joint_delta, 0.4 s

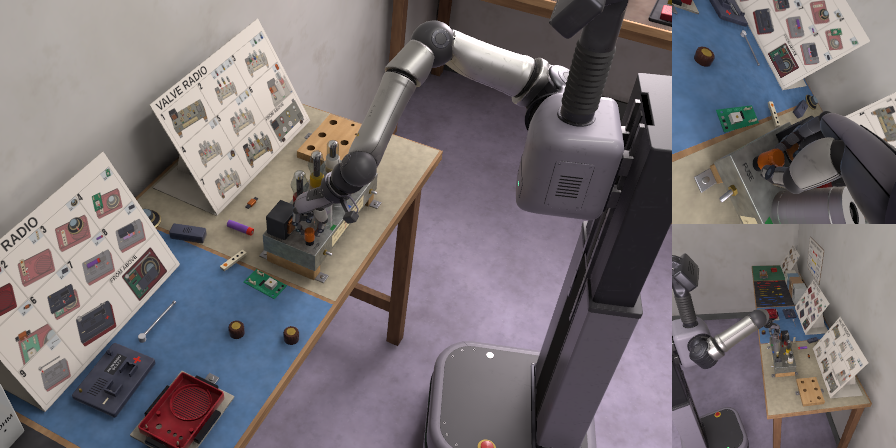R joints 116 1 51 89 -104 -51 96, 539 103 120, 0 0 -100, 100 2 0, 11, tips 13 23 105, 13 54 106, 6 37 58, -8 35 53. Torso joints 768. Base. Camera 311 1227 1289, 11 -70 -71, -99 -16 1

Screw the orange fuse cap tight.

R500500500499501499499499t486502500i512498500m500500499r500500500 B500500500
